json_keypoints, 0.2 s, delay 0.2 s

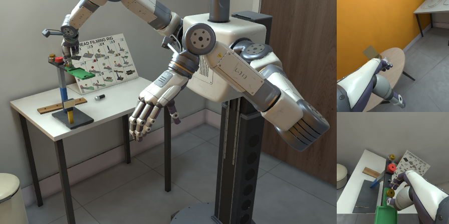R 431 -591 305, 0 0 -100, -17 -99 0, 28, tips 15 25 124, 23 68 125, 6 69 125, -10 40 66, -22 39 59. L 520 348 432, 0 0 -100, -100 0 0, 96, tips 15 12 123, 21 -106 124, 4 -106 125, -13 -107 122, -28 -104 102. Base. Camera 896 992 841, -48 -76 -45, -84 54 0
{"right": {"points": [431.3, -591.2, 425.2, 435.5, -567.4, 305.2, 427.3, -615.1, 305.2], "thumb": [14.9, 25.0, 124.2], "index": [23.4, 68.2, 125.2], "middle": [6.1, 68.7, 124.9], "ring": [-9.7, 40.2, 65.6], "little": [-21.5, 39.3, 59.3]}, "left": {"points": [520.5, 347.8, 552.4, 462.4, 347.6, 432.4, 578.4, 347.7, 432.3], "thumb": [15.1, 12.0, 123.1], "index": [21.1, -105.7, 124.2], "middle": [4.0, -106.2, 125.3], "ring": [-12.5, -106.9, 121.5], "little": [-28.1, -104.4, 102.2]}, "base": [0.0, 0.0, 0.000]}

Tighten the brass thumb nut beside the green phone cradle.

{"right": {"points": [431.0, -590.0, 426.1, 426.4, -570.4, 306.0, 436.0, -610.8, 306.2], "thumb": [15.1, 24.8, 124.5], "index": [23.5, 61.0, 125.3], "middle": [6.0, 61.6, 124.9], "ring": [-9.8, 40.3, 66.0], "little": [-21.3, 39.3, 58.7]}, "left": {"points": [519.6, 347.2, 552.9, 461.6, 347.1, 432.9, 577.6, 347.2, 432.9]}, "base": [0.0, 0.1, 0.000]}
